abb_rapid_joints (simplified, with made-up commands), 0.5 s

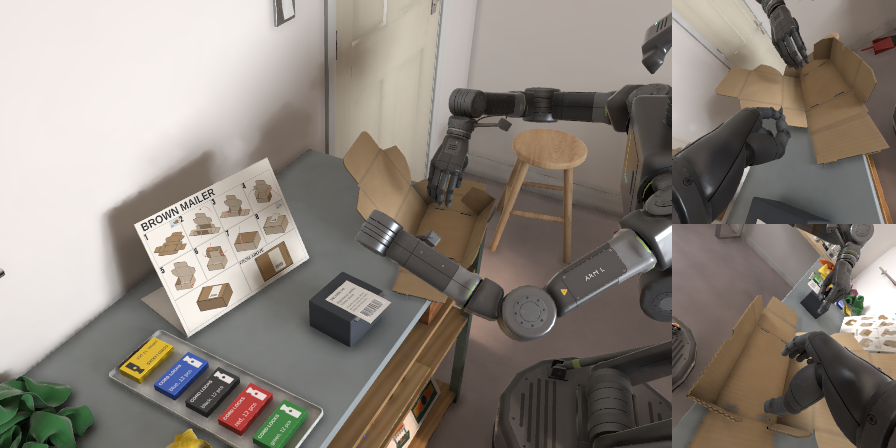R joints 68 40 -56 103 87 -75 -24, 471 -92 880, 0 -1 -100, 20 98 -1, 77, tips 15 0 124, 21 89 126, 4 94 125, -12 95 122, -28 93 108. L joints 64 35 -37 69 95 -85 -61, 576 196 875, 2 -19 -98, -14 97 -19, 0, tips 33 -78 95, 29 -110 122, 5 -40 64, -9 -38 59, -22 -38 55. Torso joints 225. Base. Camera 387 1369 1831, 20 -78 -59, -97 -25 0
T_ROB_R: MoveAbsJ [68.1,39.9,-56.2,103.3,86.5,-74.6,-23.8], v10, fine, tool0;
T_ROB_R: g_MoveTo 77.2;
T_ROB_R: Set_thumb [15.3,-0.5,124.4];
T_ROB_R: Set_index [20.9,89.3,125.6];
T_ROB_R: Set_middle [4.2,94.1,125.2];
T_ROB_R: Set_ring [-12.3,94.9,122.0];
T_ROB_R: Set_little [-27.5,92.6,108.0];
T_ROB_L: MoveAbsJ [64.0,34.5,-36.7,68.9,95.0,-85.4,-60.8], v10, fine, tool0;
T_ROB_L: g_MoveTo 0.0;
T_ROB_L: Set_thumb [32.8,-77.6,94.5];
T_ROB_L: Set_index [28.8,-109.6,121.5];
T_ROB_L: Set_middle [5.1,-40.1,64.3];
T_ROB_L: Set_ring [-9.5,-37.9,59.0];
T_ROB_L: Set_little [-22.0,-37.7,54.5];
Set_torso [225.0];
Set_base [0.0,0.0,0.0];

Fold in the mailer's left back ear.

T_ROB_R: MoveAbsJ [63.9,40.4,-57.4,102.8,83.9,-71.0,-26.2], v80, fine, tool0;
T_ROB_R: g_MoveTo 55.8;
T_ROB_R: Set_thumb [15.3,14.6,124.4];
T_ROB_R: Set_index [20.8,79.4,125.5];
T_ROB_R: Set_middle [4.3,83.7,125.2];
T_ROB_R: Set_ring [-12.3,83.6,122.0];
T_ROB_R: Set_little [-27.4,85.2,109.1];
T_ROB_L: MoveAbsJ [63.3,32.3,-36.3,62.3,95.7,-85.0,-67.7], v60, fine, tool0;
T_ROB_L: Set_index [28.9,-110.3,121.7];
T_ROB_L: Set_middle [5.2,-39.9,64.5];
T_ROB_L: Set_ring [-9.5,-38.0,58.9];
T_ROB_L: Set_little [-22.0,-37.7,54.4];
Set_base [0.1,0.1,0.0];
